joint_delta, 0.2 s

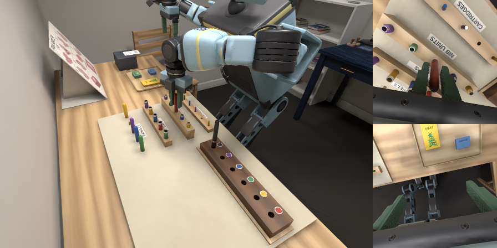R joints 150 52 -82 129 -56 102 -98, 340 -207 245, 0 0 -100, 0 -100 0, 110. L joints 144 34 -111 110 -74 76 97, 472 136 94, 0 -1 -100, -44 90 -1, 21. Torso joints 348. Base. Camera 759 741 534, -38 -68 -63, -88 47 2

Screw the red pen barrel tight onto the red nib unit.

R499500499500499499500500 L518492476500510483736479 B500500500
